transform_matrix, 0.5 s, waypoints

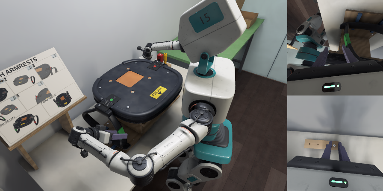R 595 -581 66, 34 -15 -93, -40 -92 0, 26. L 420 263 242, -36 -66 -66, 93 -22 -28, 60. Base. Camera 86 816 1057, 25 -71 -66, -95 -31 -3
right matrix: 0.849 -0.403 0.342 0.595 -0.373 -0.915 -0.152 -0.581 0.374 0.002 -0.927 0.066; gripper: 0.026
left matrix: -0.037 0.934 -0.355 0.420 0.715 -0.223 -0.662 0.263 -0.698 -0.279 -0.660 0.242; gripper: 0.060
base: 0.000 0.000 0.000

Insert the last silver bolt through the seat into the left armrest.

right matrix: 0.849 -0.403 0.342 0.595 -0.373 -0.915 -0.152 -0.580 0.374 0.002 -0.927 0.042
left matrix: -0.038 0.934 -0.356 0.419 0.715 -0.223 -0.662 0.263 -0.698 -0.280 -0.660 0.242
